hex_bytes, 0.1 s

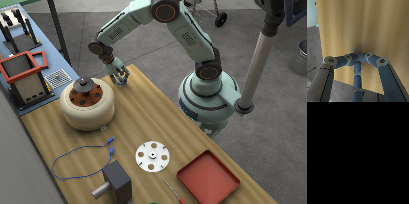R -119 928 895, 36 93 2, -92 36 -15, 10, tips 0 -13 146, 10 6 146, -12 6 146. Base. Camera 955, 3 77 64, 100 -4 0

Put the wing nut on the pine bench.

7E77E18198B882A845FFF800800800800800800800800800800800800
